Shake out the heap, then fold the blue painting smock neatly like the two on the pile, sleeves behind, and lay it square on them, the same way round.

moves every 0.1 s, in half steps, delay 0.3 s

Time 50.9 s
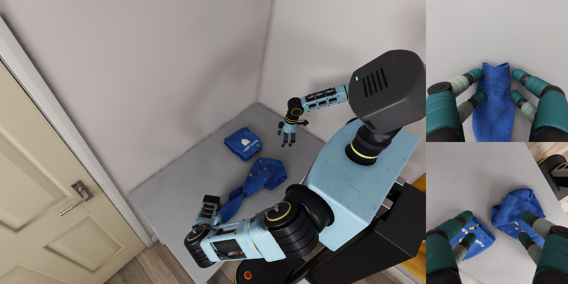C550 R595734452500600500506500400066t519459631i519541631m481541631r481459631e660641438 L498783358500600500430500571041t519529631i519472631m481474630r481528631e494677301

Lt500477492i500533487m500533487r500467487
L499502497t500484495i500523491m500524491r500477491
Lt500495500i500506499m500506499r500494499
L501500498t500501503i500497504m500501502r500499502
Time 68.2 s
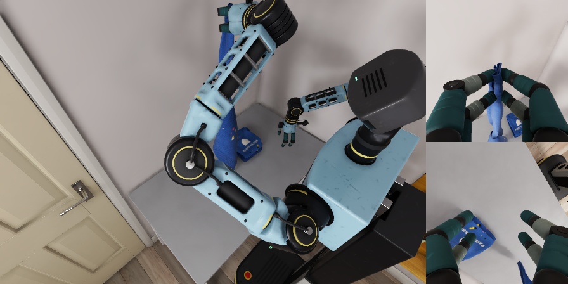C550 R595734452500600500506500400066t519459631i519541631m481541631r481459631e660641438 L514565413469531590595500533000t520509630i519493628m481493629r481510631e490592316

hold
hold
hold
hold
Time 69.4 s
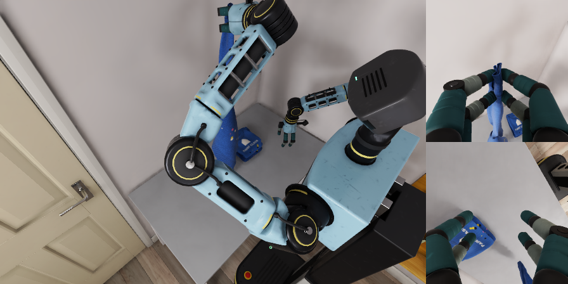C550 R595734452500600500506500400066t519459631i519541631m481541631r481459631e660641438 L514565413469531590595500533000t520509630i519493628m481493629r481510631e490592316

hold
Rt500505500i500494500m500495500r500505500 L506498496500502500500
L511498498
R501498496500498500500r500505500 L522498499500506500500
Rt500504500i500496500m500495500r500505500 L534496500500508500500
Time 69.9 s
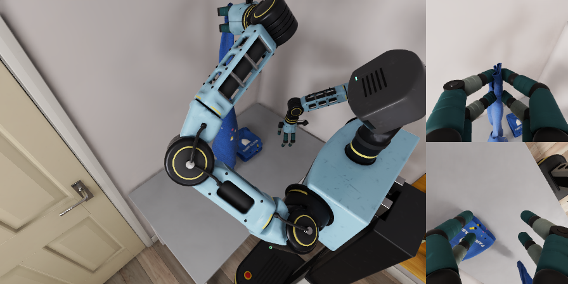C550 R595734452500600500506500400066t519459631i519541631m481541631r481459631e660641438 L514565413469531590595500533000t520509630i519493628m481493629r481510631e490592316

R501498496500496500500t500506499i500492499m500492499r500508499 L547496500498512499500
R500498494t500503500i500498500m500497500r500503500 L557496501498516499500
R500498494500496500500t500507499i500490499m500490499r500510499 L567496503497520501500
R500500494500494500500t500499500i500502500m500501500r500499500 L574496501497524501500
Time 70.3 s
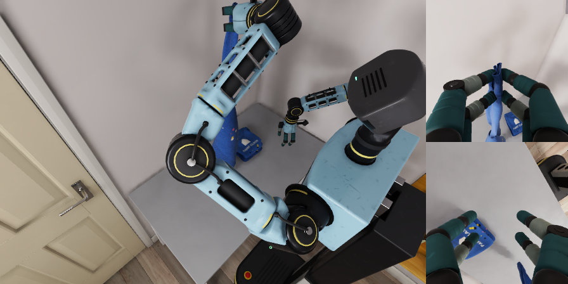C550 R595734452500600500507500400054t519465631i519535631m481535631r481465631e660641438 L518565414472531591596500530000t520509630i519493628m481493629r481510631e491591317

R498500493500494500500 L579496499496528501500
R497500490500494500500i500504501 L579498494496530499500
R496500488500492500500 L572498490494532498500
R494500487500492500500 L560498486496532499500
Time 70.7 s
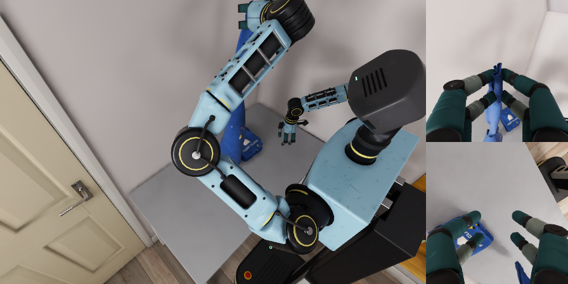C550 R595734452500600500510500401044t519469631i519530630m481529631r481471630e660641438 L530564415482533593598501518000t520509630i519493628m481494629r481510631e493590320

R494500487500492500500 L548498483496532499500
R492500487502492501500 L536498481496530501500
R492500487502492501500 L524504475494524500500
R490500486500492500500 L511510468494518500500
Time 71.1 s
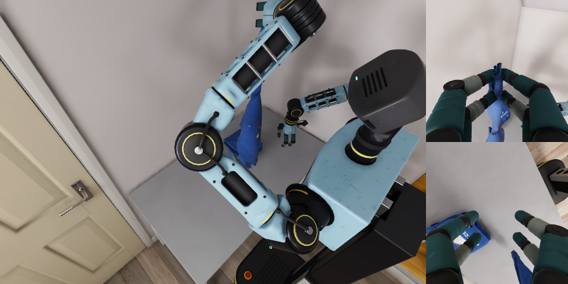C550 R594734450500600500514500401050t519467631i519533631m481532631r481468631e660641438 L542564414499536593600500501000t520509630i519493628m481494628r481510631e495590323

R490500486500494500500 L498524459494514500500
R490500486500494500500 L488534451493512502500
R488502485500492500500 L476546443493510502500
R488502485500492500500 L468554440491510501500
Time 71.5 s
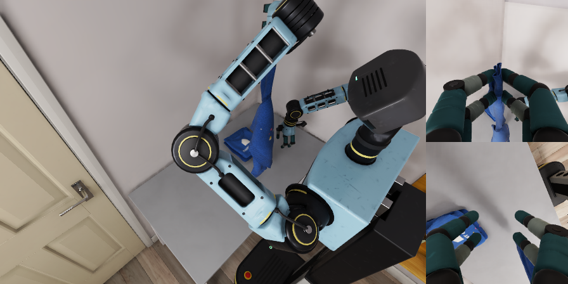C550 R593735449500600500519500402050t519467631i519533631m481532631r481468631e659642438 L546565410511539592599500487000t520509630i519493628m481494628r481510631e494592324

R486502485500490500500 L461560437491510501500
R486502485500488500500 L459562436491510501500
R485504482500484500500 L457560438491510501500
R482506479500484500500 L456558440491510501500e467550437
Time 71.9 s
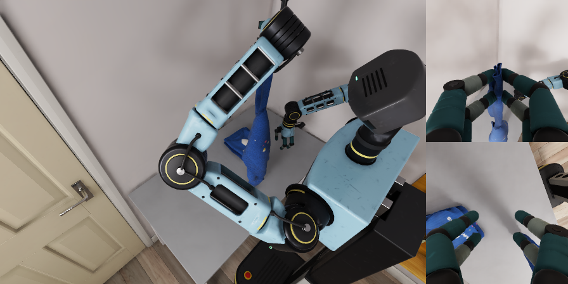C550 R591735447500600500523500403050t519467631i519533631m481532631r481468631e658643438 L543573402517542589598500481000t520509630i519493628m481494628r481510631e487598318

R479506475500482500500 L456556444490508503500
R475506474500482500500 L456554444
R474508472500482500500 L454552443493504502500
R472510471502484501500 L453552443493504502500
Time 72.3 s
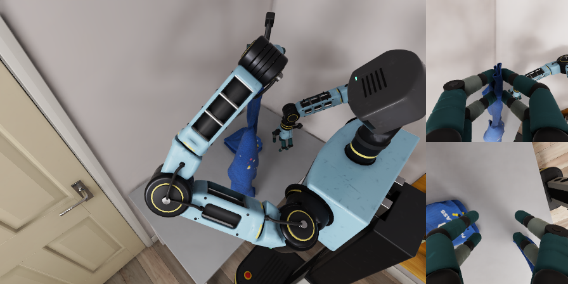C550 R588736444500600500531500405050t519467631i519533631m481532631r481468631e656644439 L535583392521546586597500476000t520509630i519493628m481494628r481510631e480607309

R469512468502484501500 L453552443493504502500
R466512464500484500500 L451554442493504502500
R464512464500482500500 L449554441493502502500
R462514463500482500500 L447554441493502502500
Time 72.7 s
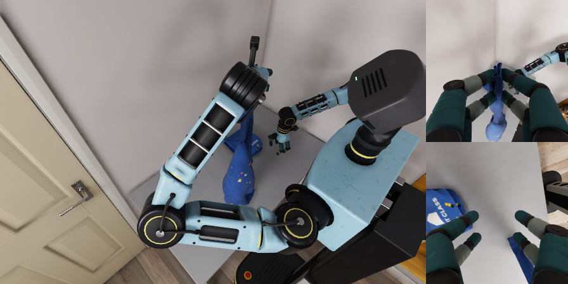C550 R583738440500600500541500409050t519467631i519533631m481532631r481468631e652646440 L527593383523549584596500474000t520509630i519493628m481494628r481510631e476616297

R461514461500482500500 L445554440493502502500
R459516460500484500500 L444554437493504502500
R457516459500484500500 L442556437493504502500
R456516457499484502500 L442556437493504502500
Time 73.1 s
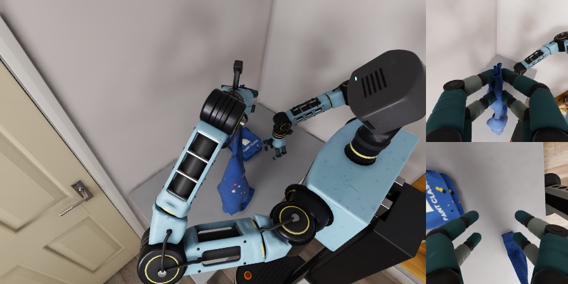C550 R577740434500600500550500413050t519467631i519533631m481532631r481468631e645650441 L519602373524551583596500472000t520509630i519493628m481494628r481510631e477624282

R458516457499484502500 L445552440
R461514461499484502500 L448548443494502504500
R465512466500486500500 L456540450495502502500e578458418
R470512472502488501500 L461534456495502502500
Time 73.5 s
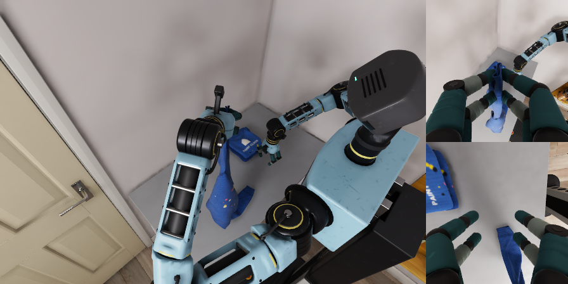C550 R569743427500600500558500419050t519467631i519533631m481532631r481468631e637654441 L508611363525554580595499470000t520509630i519493628m481494628r481510631e484628261

R474510478502492501500 L468528465
R481508482500494500500 L474524472
R488504487499496502500 L482518479497502501500
R493502489499496502500 L490510486
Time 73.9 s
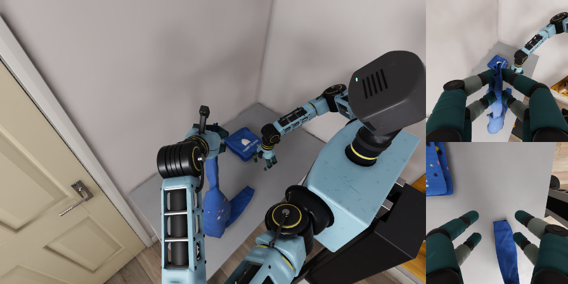C550 R563745421500600500565500424050t519467631i519533631m481532631r481468631e630657441 L500618355526556579595500469000t520509630i519493628m481494628r481510631e498621244

L497504490497500501500
hold
hold
hold
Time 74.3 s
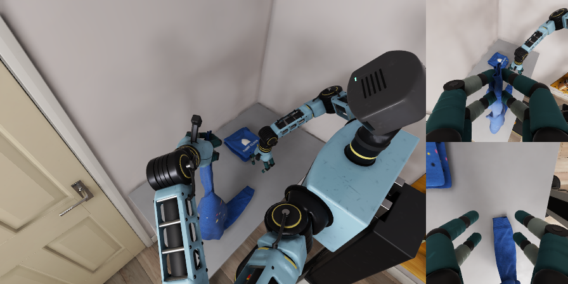C550 R560746419500600500567500425050t519467631i519533631m481532631r481468631e627659440 L497621351526556578595500468000t520509630i519493628m481494628r481510631e503619241

hold
hold
L506498502
R504500501 L508498503
